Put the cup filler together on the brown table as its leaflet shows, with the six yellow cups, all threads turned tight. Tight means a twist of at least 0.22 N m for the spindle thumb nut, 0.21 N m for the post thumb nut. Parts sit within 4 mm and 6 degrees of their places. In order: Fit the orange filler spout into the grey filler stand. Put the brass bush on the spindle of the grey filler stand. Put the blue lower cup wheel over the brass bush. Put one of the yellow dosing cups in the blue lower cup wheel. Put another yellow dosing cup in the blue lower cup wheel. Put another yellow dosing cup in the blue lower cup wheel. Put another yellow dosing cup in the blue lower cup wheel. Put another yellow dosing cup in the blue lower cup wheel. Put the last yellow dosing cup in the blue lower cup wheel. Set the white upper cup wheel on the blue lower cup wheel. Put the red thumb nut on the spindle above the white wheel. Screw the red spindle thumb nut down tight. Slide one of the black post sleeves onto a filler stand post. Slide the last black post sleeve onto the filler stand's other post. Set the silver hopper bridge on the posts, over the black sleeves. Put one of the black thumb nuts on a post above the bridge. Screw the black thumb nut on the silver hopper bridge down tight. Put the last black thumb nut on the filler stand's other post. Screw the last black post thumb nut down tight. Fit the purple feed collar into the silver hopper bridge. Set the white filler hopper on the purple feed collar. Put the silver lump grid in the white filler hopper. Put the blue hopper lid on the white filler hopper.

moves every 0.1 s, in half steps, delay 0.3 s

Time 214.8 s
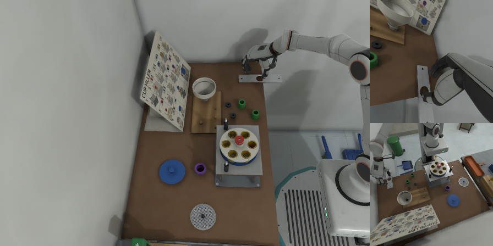C557 R563780502508600503420505560064t522524676i533611678m509609678r486557592l470556583e619667399

R515498495507530495500
R512500497505530492500
R512500497505532492500
R514498497505532492500
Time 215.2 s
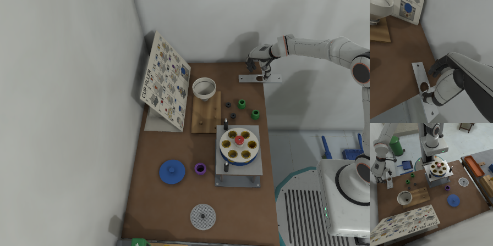C557 R566780502513599502440506579068t521522677i533611678m509611678r486557594l470556585e618664394

R516498498505534492500
R516500498505534492500
R516500498505536492500
R518498498505536492500
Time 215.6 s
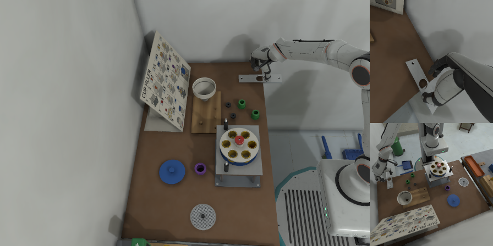C557 R570780501517598502464505593068t521522677i533611678m509611678r486557594l470556585e617663392

R520500498505534492500
R520500500505534492500
R518500498505526492500
R516500498503518494500
